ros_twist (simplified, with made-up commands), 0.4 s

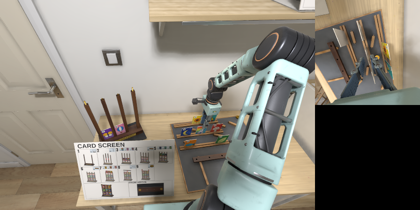R 519 -166 126, 0 0 -100, 100 9 0, 22. Base. Camera 1 131 830, 69 -4 -72, -5 -100 0

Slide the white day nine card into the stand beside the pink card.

twist: {linear: {x: 0.000, y: 0.000, z: -0.045}, angular: {x: 0.00, y: 0.00, z: 0.00}}
gripper: {position: 0.022}
cmd_vel: {linear: {x: 0.000, y: 0.000}, angular: {z: 0.000}}
